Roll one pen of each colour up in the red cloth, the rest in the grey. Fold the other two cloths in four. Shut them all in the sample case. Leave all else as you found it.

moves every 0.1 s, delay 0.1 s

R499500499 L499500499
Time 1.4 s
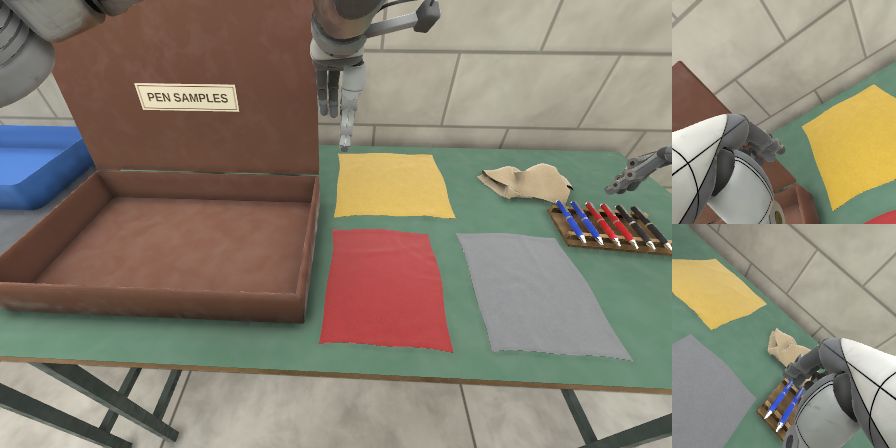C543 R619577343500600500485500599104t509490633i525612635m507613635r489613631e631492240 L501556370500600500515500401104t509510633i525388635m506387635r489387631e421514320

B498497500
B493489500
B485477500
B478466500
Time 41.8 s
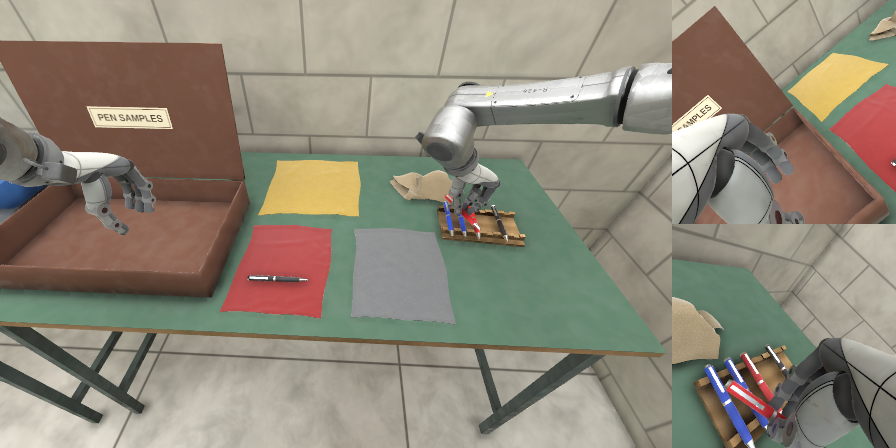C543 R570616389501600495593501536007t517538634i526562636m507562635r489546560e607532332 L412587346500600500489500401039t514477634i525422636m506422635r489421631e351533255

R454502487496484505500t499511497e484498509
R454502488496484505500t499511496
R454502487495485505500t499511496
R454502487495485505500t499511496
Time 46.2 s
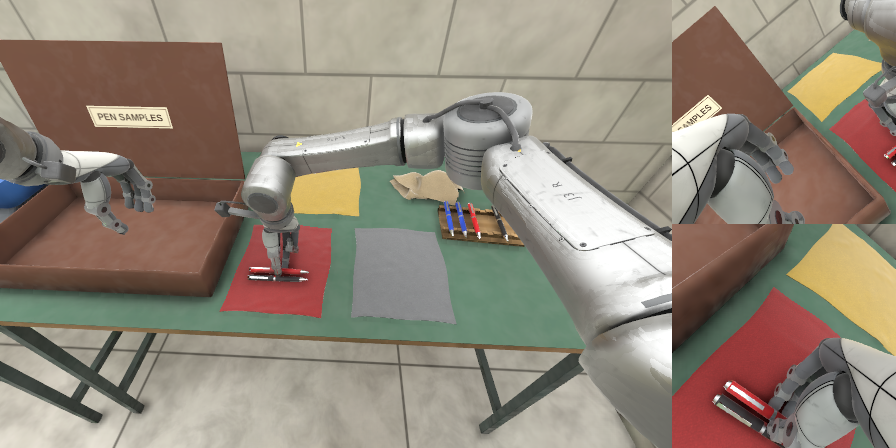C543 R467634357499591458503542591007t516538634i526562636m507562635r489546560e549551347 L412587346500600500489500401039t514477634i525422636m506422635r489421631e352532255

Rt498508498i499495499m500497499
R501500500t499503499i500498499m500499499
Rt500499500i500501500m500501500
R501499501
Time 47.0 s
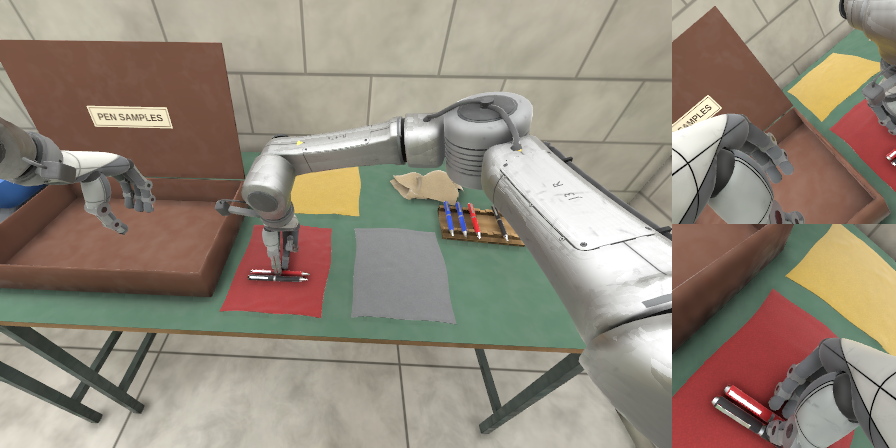C543 R467634357499591458503542591010t516537634i526563636m507563635r489546560e549551347 L412587346500600500489500401039t514477634i525422636m506422635r489421631e352532255

Rt500497500r500498508
Rr500498507
Rm500501500r500499505
R501500499
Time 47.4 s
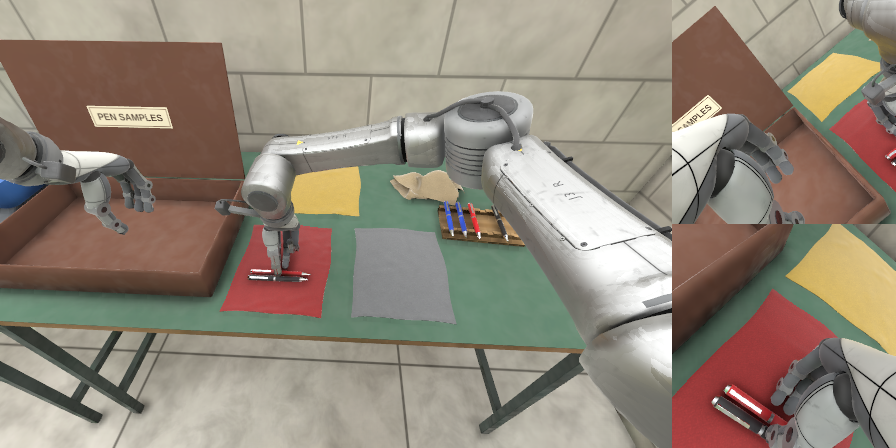C543 R467634357499591458503542591020t516533634i526569635m507568635r489544568e549551347 L412587346500600500489500401039t514477634i525422636m506422635r489421631e352532255

R501494499
R501488499r500500501
R501486499
R502486500
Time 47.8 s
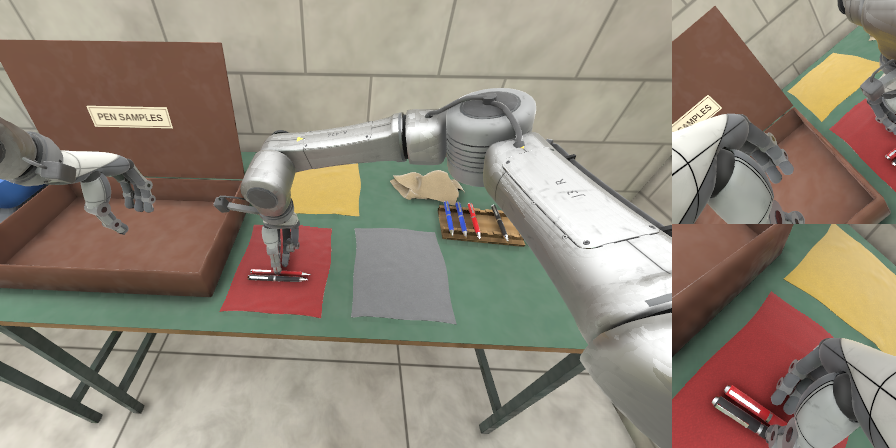C543 R467631357499591458503542591020t516532634i526569635m507569635r489543571e550549347 L412587346500600500489500401039t514477634i525422636m506422635r489421631e352532255

R509483503500502500500
R519480506500504500500
R529477509501507499500
R536478512502510498500
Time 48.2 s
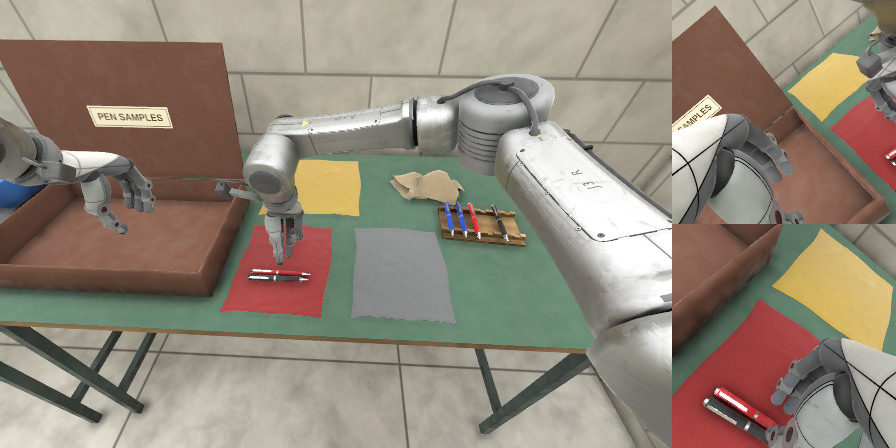C543 R470624359498591458505542591020t516532634i526569635m507569635r489543571e554545347 L412587346501600500489500401039t514477634i525422636m506422635r489421631e352532255

R538485513503513496500
R539493513504516494500
R538497513505517494500
R539499513505517493500
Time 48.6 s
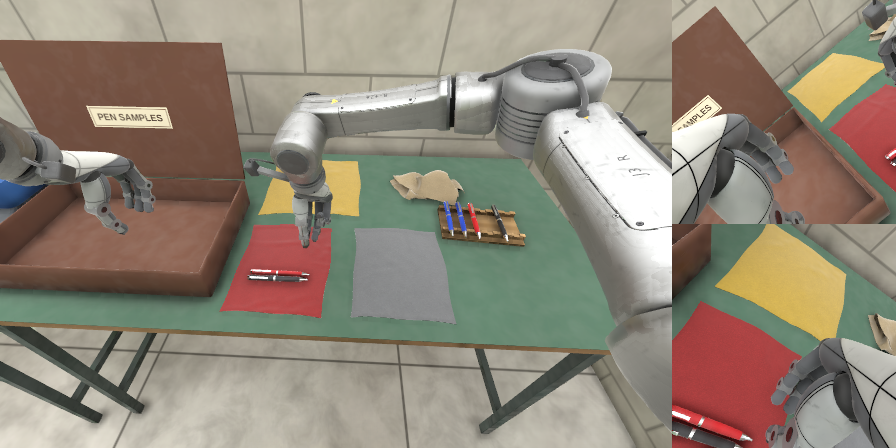C543 R485617365495593463524537590020t516532634i526569635m507569635r489543571e565538346 L412587346500600500489500401039t514477634i525422636m506422635r489421631e351532255

R539499512505517493500
R538499512505517493500
R538499513506517493500
R539499513506517492500
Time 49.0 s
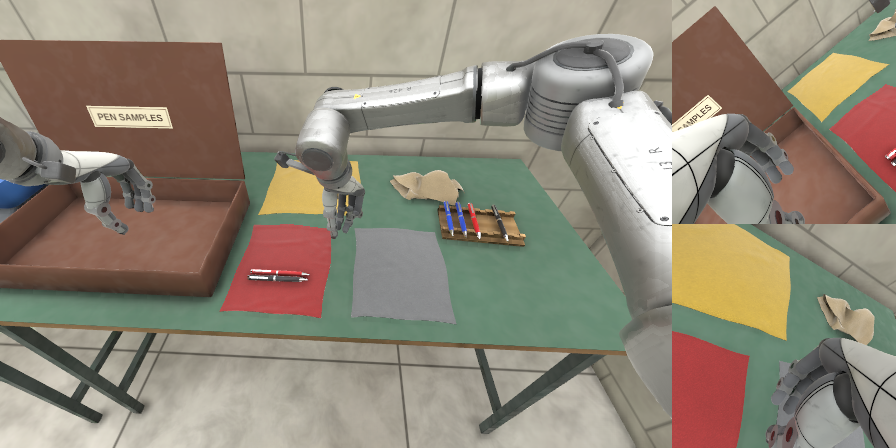C543 R501617372495596472549527583020t516532634i526569635m507569635r489543571e572534345 L412587346500600500489500401039t514477634i525422636m506422635r489421631e352532255

R539499513505517492500
R538499513505517493500
R538500513506517493500
R538500513506517493500
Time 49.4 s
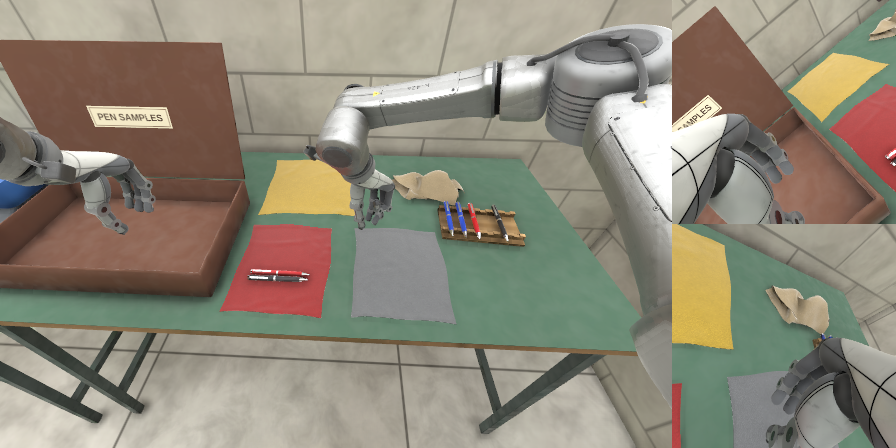C543 R517616378499598480570515569020t516532634i526569635m507569635r489543571e577532344 L412587346500600500489500401039t514477634i525422636m506422635r489421631e352532255

R538499513505517493500
R537499512505517493500
R538500513506517493500
R538500513506517493500
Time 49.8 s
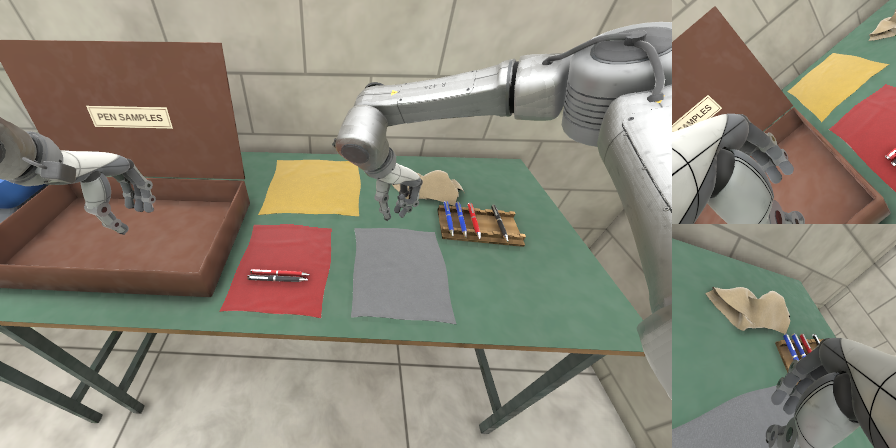C543 R533615385504599488587502550020t516532634i526569635m507569635r489543571e580532343 L412587346500600500489500401039t514477634i525422636m506422635r489421631e351532255

R538499513506518493500
R537499513506518493500
R537499513505517493500
R537500513505517493500
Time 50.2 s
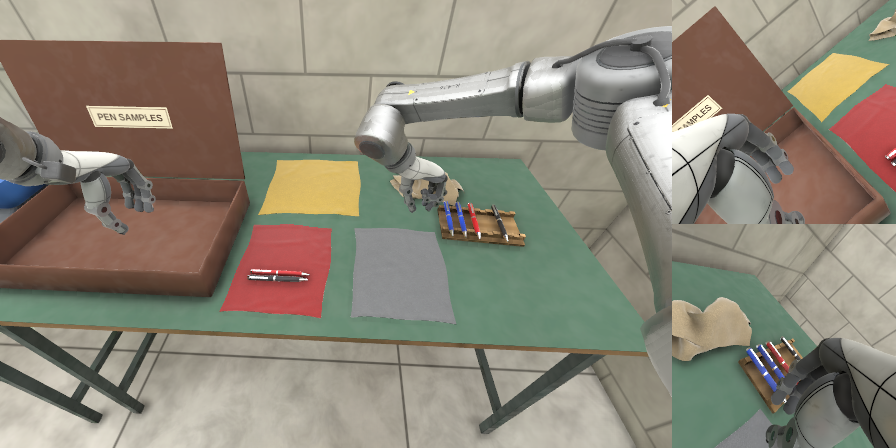C543 R549615392511599495596490526020t516532634i526569635m507569635r489543571e583533343 L412587346500600500489500401039t514477634i525422636m506422635r489421631e351532255

R536504513506517493500
R533509512505516494500
R527518509503513496500
R521525507502509498500
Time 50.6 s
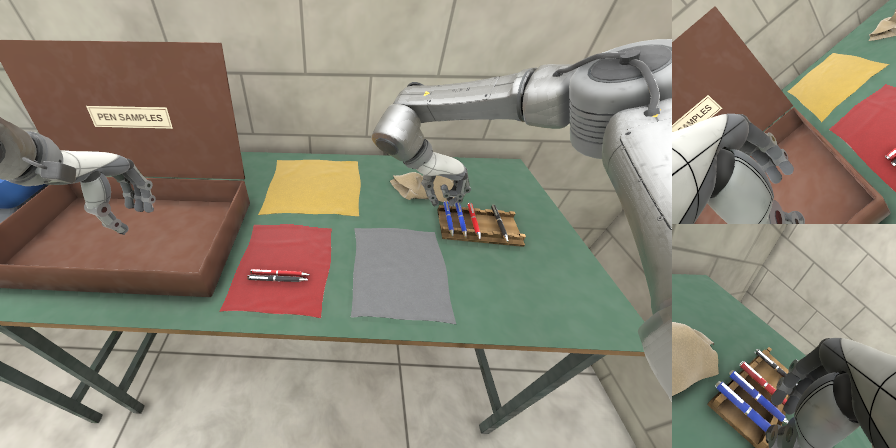C543 R564616398519598498598481500020t516532634i526569635m507569635r489543571e583537343 L412587346500600500489500401039t514477634i525422636m506422635r489421631e351532255

R514525504501506499500
R509519502500504500500
R504510501
hold
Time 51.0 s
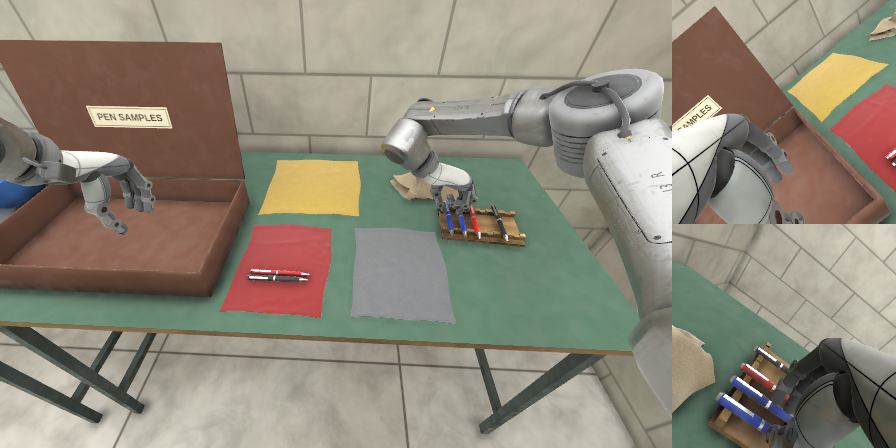C543 R571626401521598497597479489020t516532634i526569635m507569635r489543571e582544344 L412587346500600500489500401039t514477634i525422636m506422635r489421631e351532255

hold
hold
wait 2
R499500499
hold
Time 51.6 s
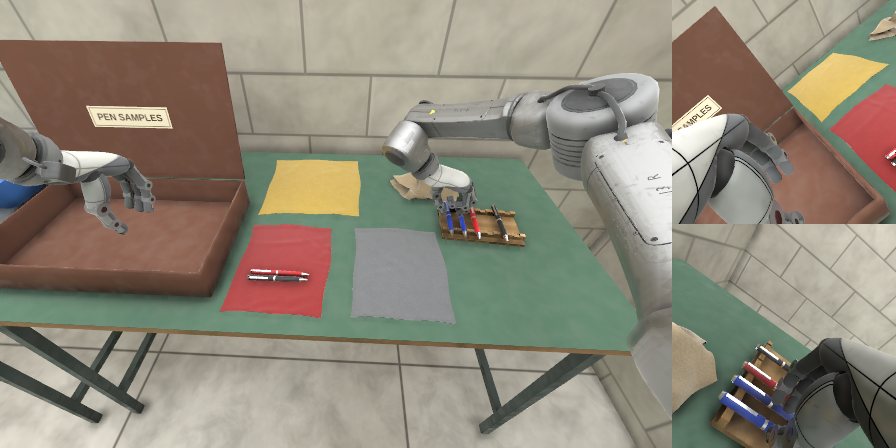C543 R571627401521598497597479489020t516532634i526569635m507569635r489543571e582545344 L412587346500600500489500401039t514477634i525422636m506422635r489421631e351532255

hold
hold
R501504499
R501506499
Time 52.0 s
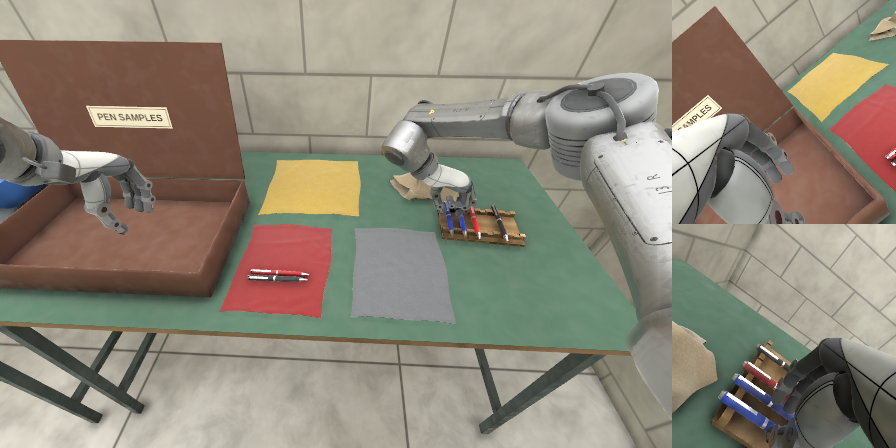C543 R571627401521598497597479489020t516532634i526569635m507569635r489543571e582545344 L412587346500600500489500401039t514477634i525422636m506422635r489421631e351532255

R501507499
R500507499
R500507498
R501507498
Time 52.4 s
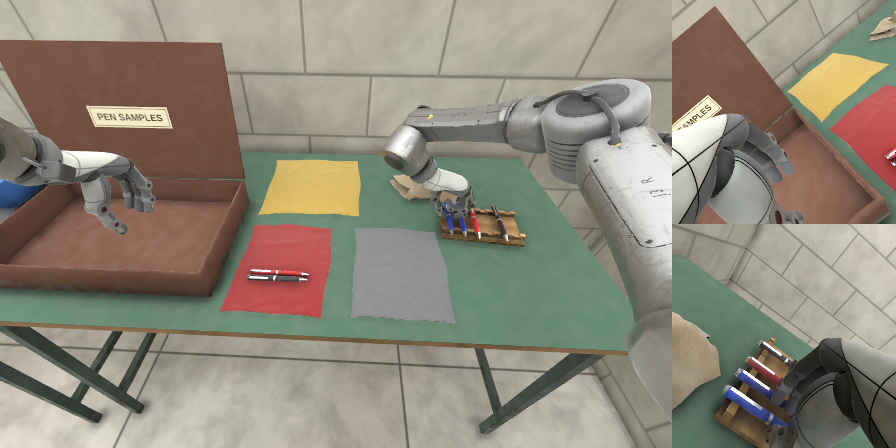C543 R571630401521598497597479489020t516532634i526569635m507569635r489543571e581547345 L412587346500600500489500401039t514477634i525422636m506422635r489421631e351532255

R501507499
R501507499
R500504499
hold
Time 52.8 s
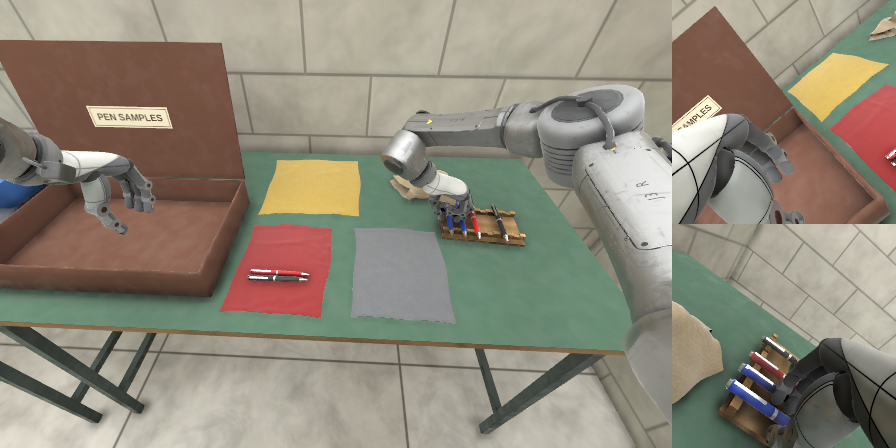C543 R571632401521598497597479489020t516532634i526569635m507569635r489543571e581548345 L412587346500600500489500401039t514477634i525422636m506422635r489421631e351532255

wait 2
R501501499t500501500i500499500m500499500
Rt501504500i500496500m500495500
hold
R501500499t501504500i500496500m500495500
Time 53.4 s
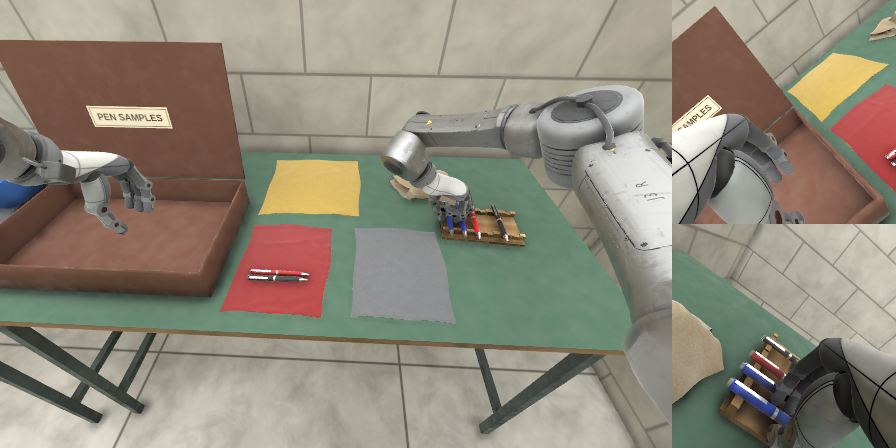C543 R571632401521598497597479489017t516534634i526568635m507567635r489543571e581548345 L412587346500600500489500401039t514477634i525422636m506422635r489421631e351532255

Rt500503500i500496500m500495500
Rt500503500i500496500m500499500
Rt500498500i500495500m500501499
Rt500502500i499499500m500497499
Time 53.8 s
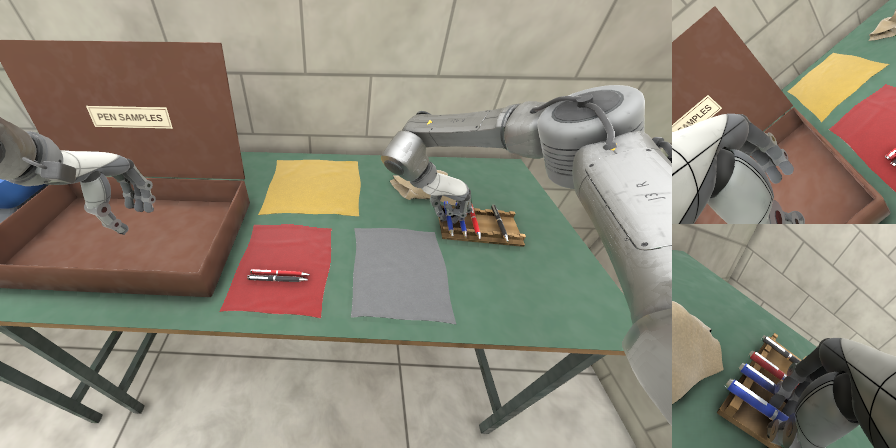C543 R571632401521598497597479489010t516537634i526563635m507563636r489543571e581548345 L412587346500600500489500401039t514477634i525422636m506422635r489421631e351532255

Rt501506498i499498499m500495498r500501498
Rt501511497i499496498m500493498r500500497
Rt501511497i499495498r500500497
R501497499t501510497i499494498m499493498r500500497
R501494499t501510497i499495498m499493497r500500497
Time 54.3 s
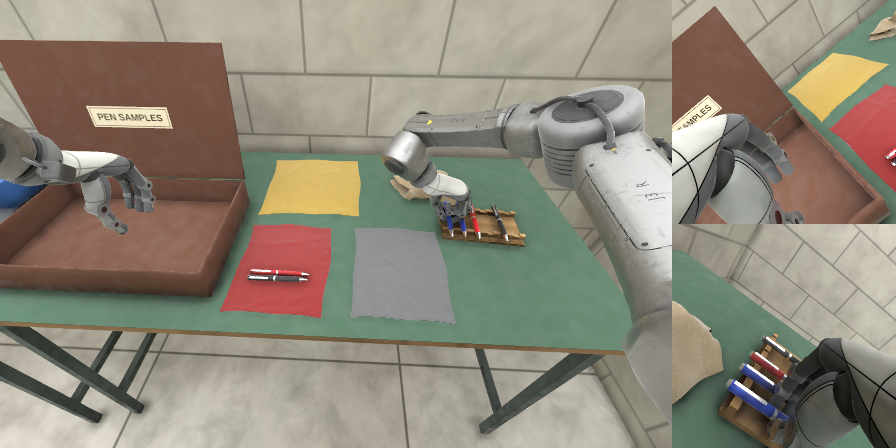C543 R571632401521598497597479489008t517538634i526562635m507562635r489543569e581548345 L412587346500600500489500401039t514477634i525422636m506422635r489421631e351532255

R501492499t501510497r500500497
R500492499t501510497r500501497
R500492499t500511497r500501497
R501492499t500511497r500501497
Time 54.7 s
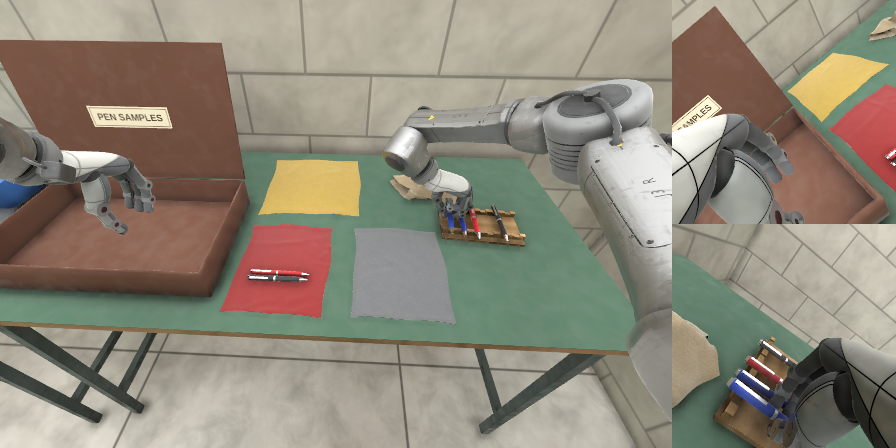C543 R571629401521598497597479489008t516538634i526562635m507561635r489544565e582546344 L412587346500600500489500401039t514477634i525422636m506422635r489421631e351532255

R501492499t500511497m500495498r500501497
R500493499t500511497i499496499
R500496499t500511496r500501498
Rt500511497r500501499
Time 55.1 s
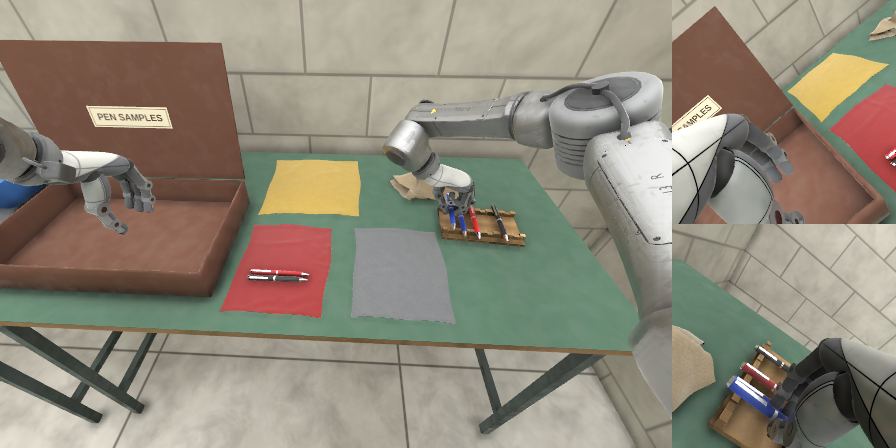C543 R571626401521598497597479489008t516538634i526562635m507561635r489545561e583544344 L412587346500600500489500401039t514477634i525422636m506422635r489421631e351532255

Rt500511496
Rt500511496m499494497
R500499499500499500500t500511496
R496494497501496500500t500511497
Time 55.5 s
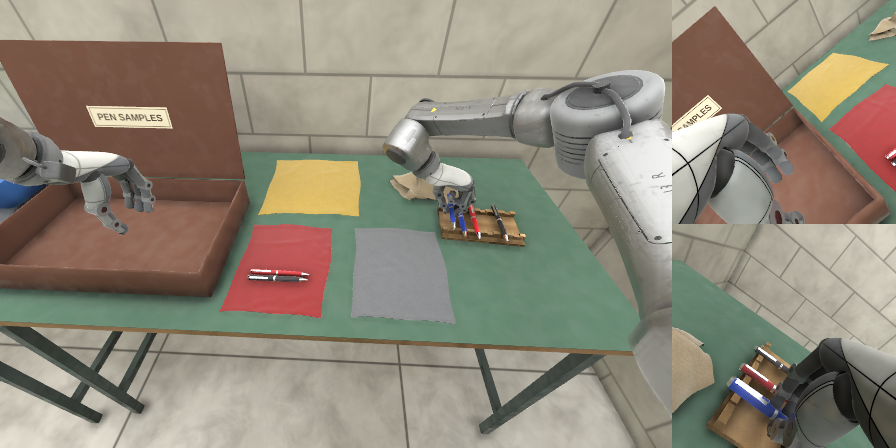C543 R571625401521598497597479489008t516538634i525562635m507561635r489546560e583544344 L412587346500600500489500401039t514477634i525422636m506422635r489421631e351532255

R492489495501491500500t500511497
R487483492500487500500t500511497
R483480491499484500500t500511497
R478483490498483502500t500511497
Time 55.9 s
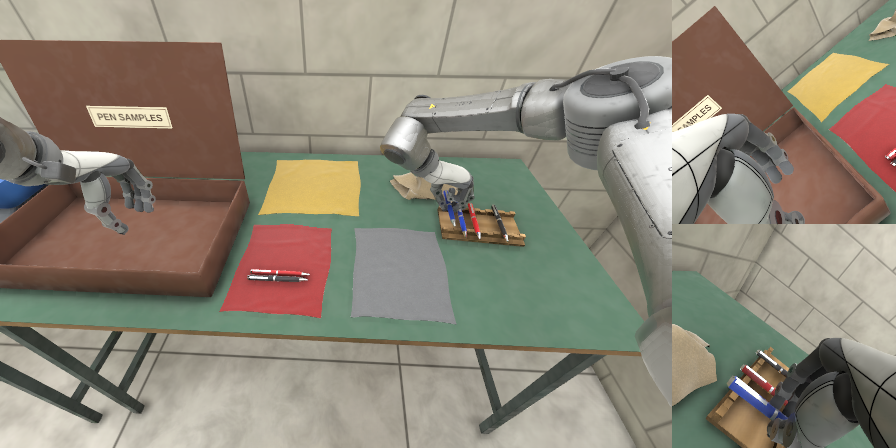C543 R568621399521598500598479501008t516538634i525562635m507561635r489546560e585539343 L412587346500600500489500401039t514477634i525422636m506422635r489421631e351532255

R474489489497483503500t500511497
R469495488496484505500t500511497
R466500487494485506500t499511497e493492501
R464501487494485506500t499511496
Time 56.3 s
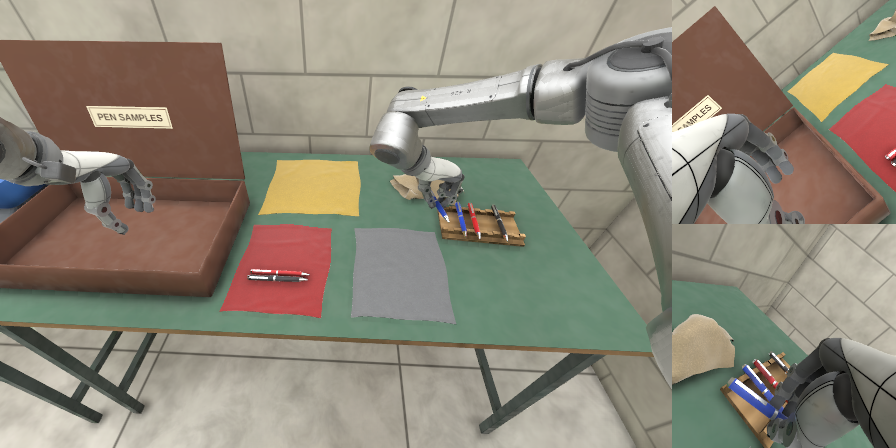C543 R557616395517599501595483526008t516538634i525562635m507561635r489546560e586532342 L412587346500600500489500401039t514477634i525422636m506422635r489421631e351532255

R464502487494484506500t499511496
R464502487494484507500t499511496
R464502487494484507500t499511497i500496499
R464502487494485506500t499511497
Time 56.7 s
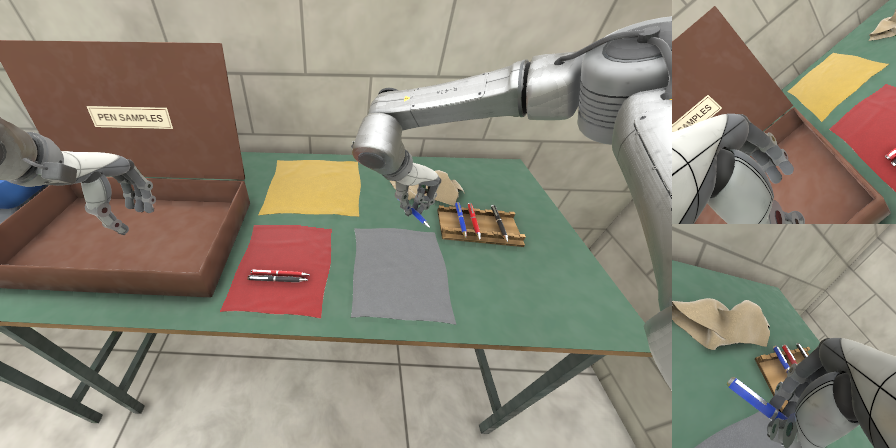C543 R542617389509599495588494548008t516538634i525562635m507561635r489546560e583531342 L412587346500600500489500401039t514477634i525422636m506422635r489421631e352532255

R464502487493485506500t499511497
R463502487493484507500t499511497
R464502488494484507500t499511497
R464502487494485507500t499511496
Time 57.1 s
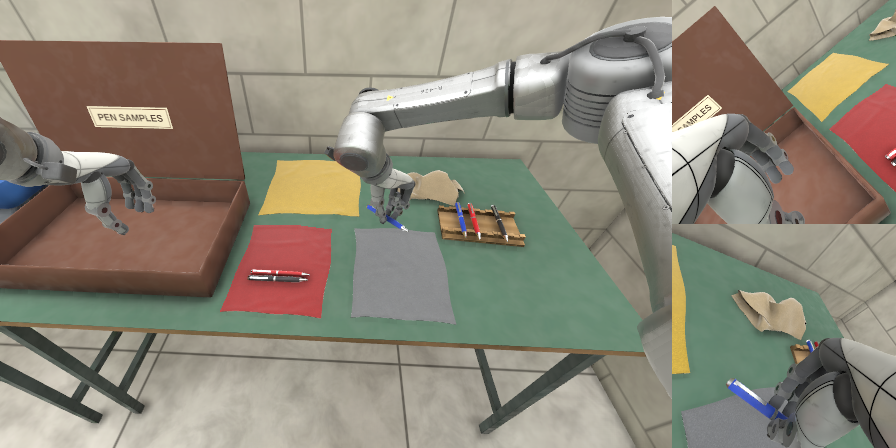C543 R526617383503599486574507567008t516538634i526562635m507561635r489546560e579531343 L412587346500600500489500401039t514477634i525422636m506422635r489421631e352532255

R464502487494485506500t499511496
R464502488494484506500t499511496
R464502488494484507500t499511497
R464502487494485507500t499511497
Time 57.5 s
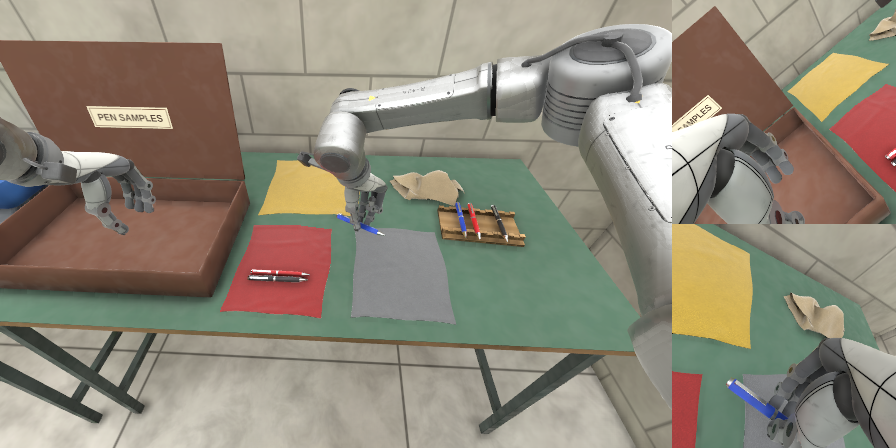C543 R510618377499597477556519581008t516538634i526562635m507561635r489546560e574533345 L412587346500600500489500401039t514477634i525422636m506422635r489421631e352532255

R464503487494485507500t498511497
R463502488495484507500t498511497i499497499
R463502488495484507500t498511496
R464503487494485506500t498511496
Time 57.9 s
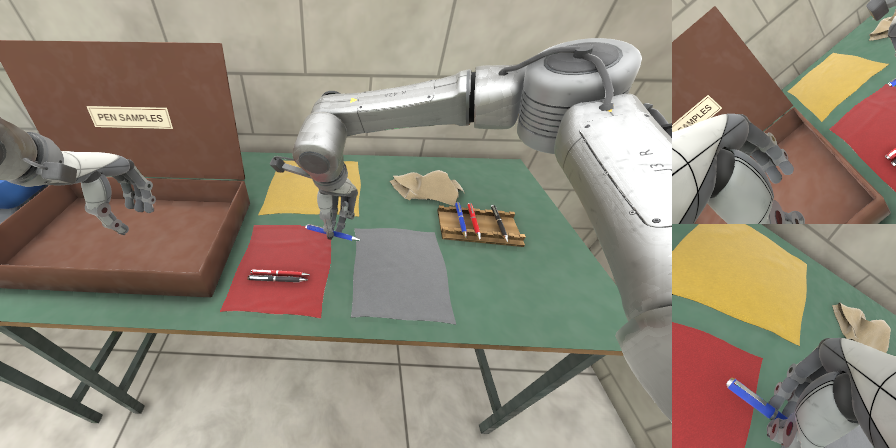C543 R494619371497595468534531589008t516538634i526562635m507561635r489546560e568536346 L412587346500600500489500401039t514477634i525422636m506422635r489421631e352532255

R464505487494485506500t498511496
R465510488495487505500t498511497
R467516488497489504500t498511497
R472522489498493503500t498511497
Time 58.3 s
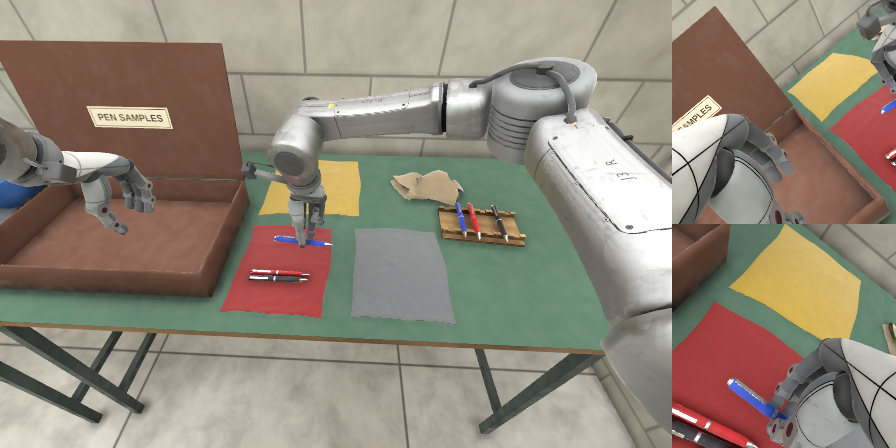C543 R479621365498591459512541591008t516538634i526562636m507561635r489546560e560542347 L412587346500600500489500401039t514477634i525422636m506422635r489421631e352532255

R478523491500496502500t498511497
R485520494501498501500t498511497
R490515495500498501500t498511496
R495508497500499500500t498511496
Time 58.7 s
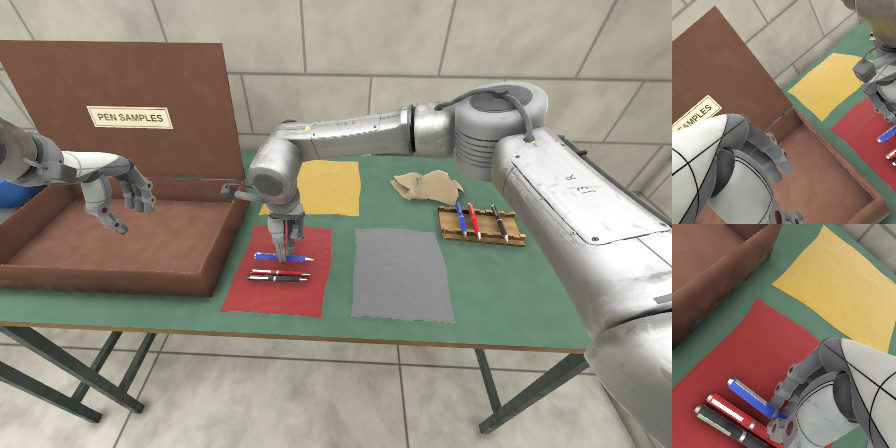C543 R469630361499591458503542591008t516538634i526562636m507561635r489546560e552548347 L412587346500600500489500401039t514477634i525422636m506422635r489421631e352532255

Rt498511496
Rt498511497
R501500499t497511497
Rt497511497
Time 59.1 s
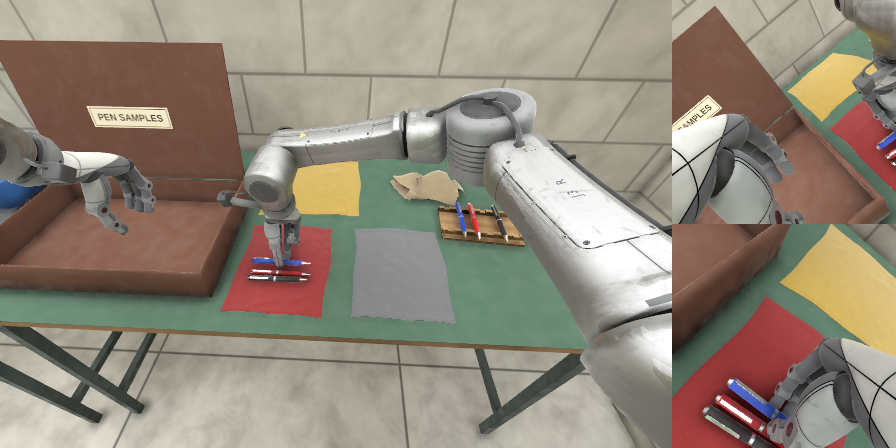C543 R467632360500591458503542590008t516538634i526563636m507561635r489546560e550550347 L412587346500600500489500401039t514477634i525422636m506422635r489421631e352532255

R501503499t497511496
R501506499t497511496
R501507499t497511496
R501507499t497511497
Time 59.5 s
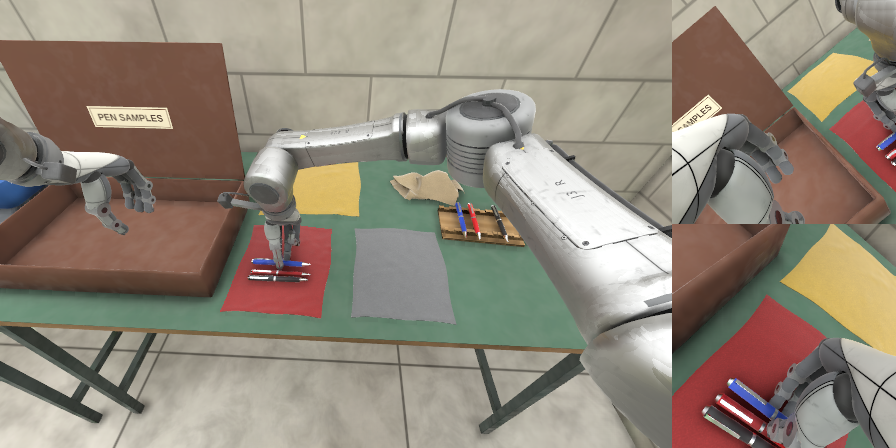C543 R467633360500591458503542591008t516538634i526563636m507561635r489546560e550550347 L412587346500600500489500401039t514477634i525422636m506422635r489421631e352532255

Rt497511497
Rt497511497
Rt497511496
Rt497511496
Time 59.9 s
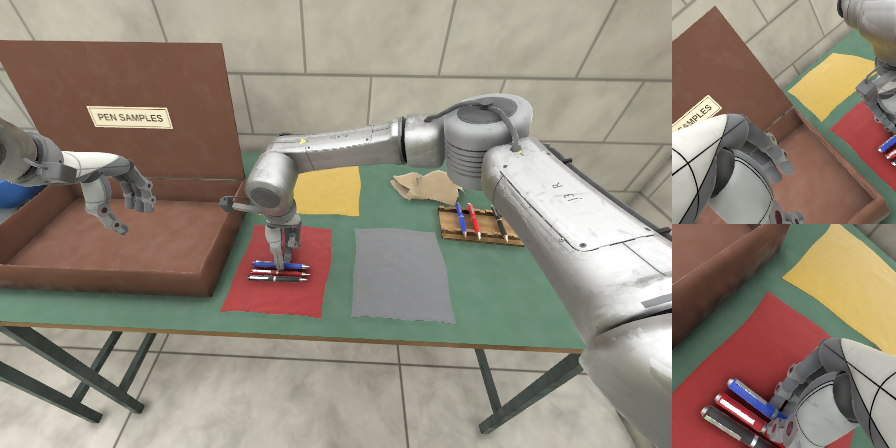C543 R467635360500591458503542590008t516538634i526563636m507561635r489546560e550551347 L412587346500600500489500401039t514477634i525422636m506422635r489421631e352532255

Rt497508497i500497499m500496498
Rt499503500i500499500m500499500
R501499500t500500501i500501500m500501500
R501499501t500499500
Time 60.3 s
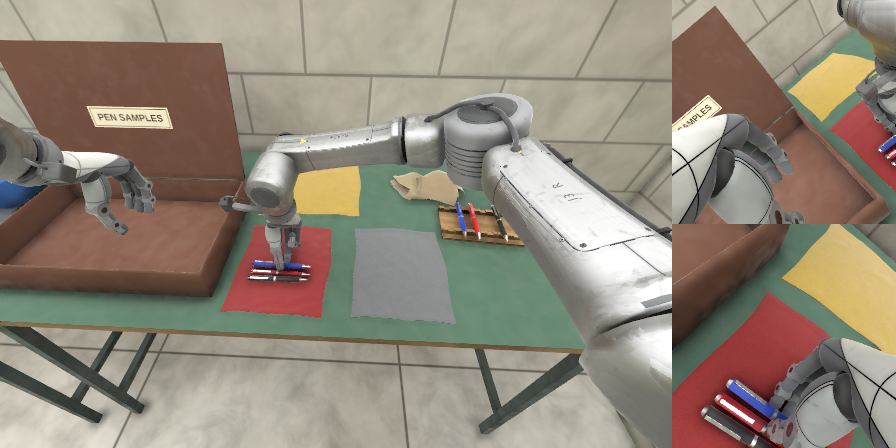C543 R467635360500591458503542591009t516537634i526563636m507562635r489546560e550551347 L412587346500600500489500401039t514477634i525422636m506422635r489421631e352532255

Ri500501500
Rt500499499i500501500m500501500
R500500499t500497500i500503500m500503500
Rt499494500i500507500m500507500r500499503
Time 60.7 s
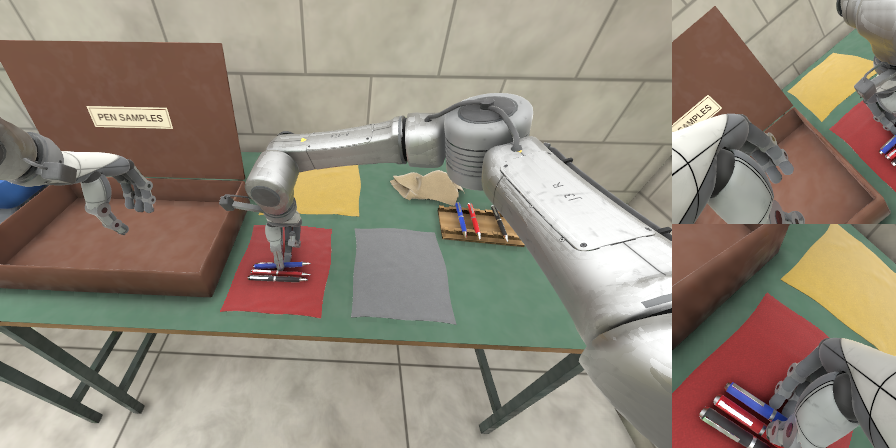C543 R467634361499591458503542591011t516536634i526564636m507563635r489546560e550551347 L412587346500600500489500401039t514477634i525422636m506422635r489421631e352532255

Rt499494500i500507500m500508500r500498506
Rr500497507
Rr500498507
hold
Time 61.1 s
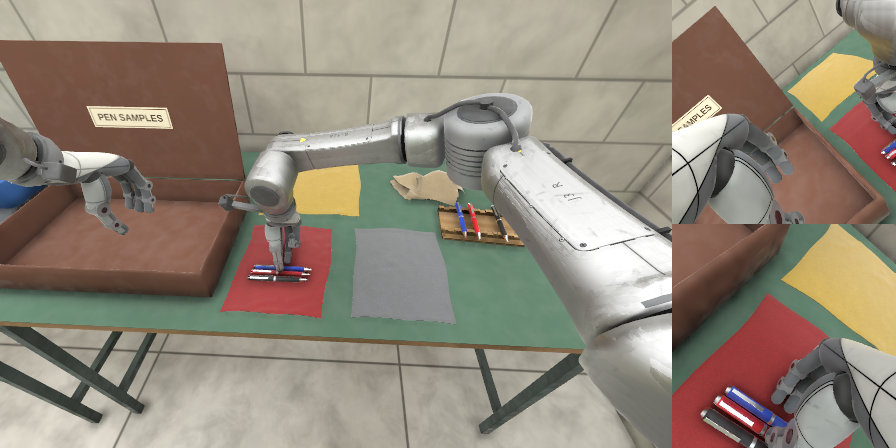C543 R467634361500591458503542591025t515530634i526571636m507571635r489544566e550551347 L412587346500600500489500401039t514477634i525422636m506422635r489421631e352532255

Rr500500503
hold
R501498500t500499500i500502500m500501500 L504502498t500498500i500504500m500503500r500503500
R501493500 L511506496500502500500t501496500i500506500m500505500r500505500
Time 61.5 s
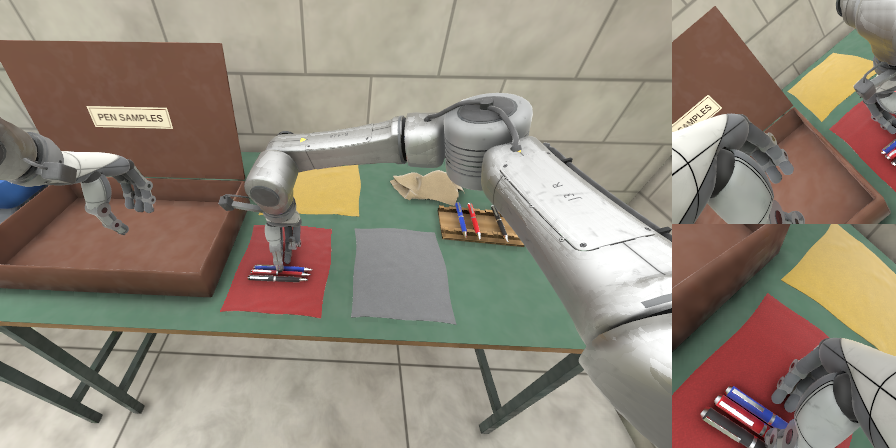C543 R467634361500591458503542591026t515529634i526571636m507572635r489543571e550551347 L412587346500600500489500401039t514477634i525422636m506422635r489421631e352532255

R502487499r500500501 L518511493500503501500m500505500r500505500
R503483497501500500500 L524515490500504501500t501497501
R506484494503499501500 L528517489500504500500t500499500i500502500m500501500e503504514
R509489489506497501500 L529518489500505500500t500495499i500504499m500502499
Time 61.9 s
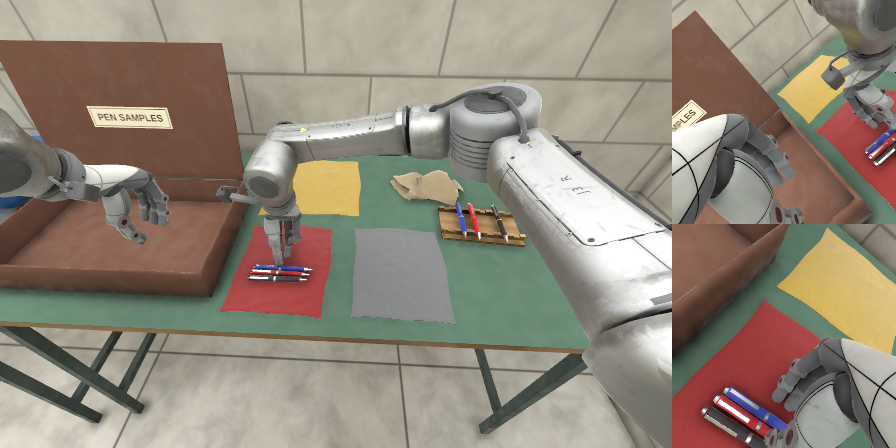C543 R468628360499591459502541591028t515529634i526573636m507573635r489543571e551548347 L420592343500600500484500401029t515473634i525427636m506427635r489426631e352534258

R511493485508495501500 L529517489501505500500t500499500i500499500m500501500
R513495482509495501500 L528518489500504500500i500498500m501500500
R513497481508496501500 L529518489500504500500m500499501
R513497481508496500500 L529518489500505500500
